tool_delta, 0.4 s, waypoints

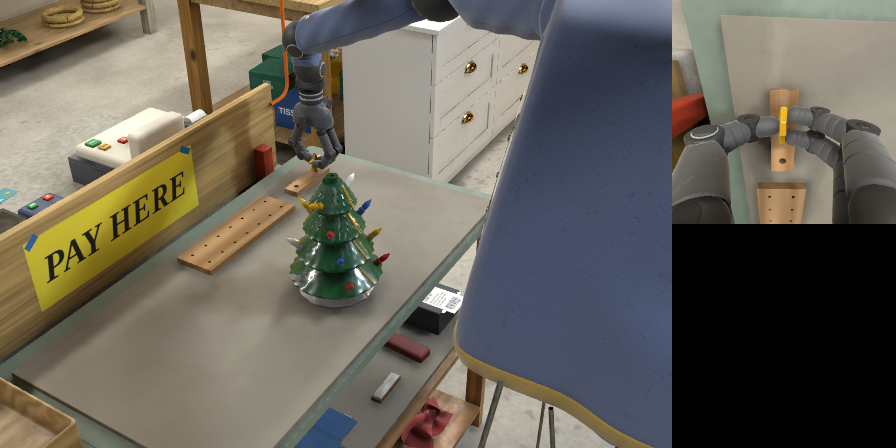R -87 1019 1878, 1 100 -1, 82 -1 -57, 5, tips 0 -15 158, 15 12 160, -15 12 160. Base. Camera 1070, -2 54 84, 100 3 0

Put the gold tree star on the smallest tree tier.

R487512456500500500495t500504498i500497499m500497499 B500500500
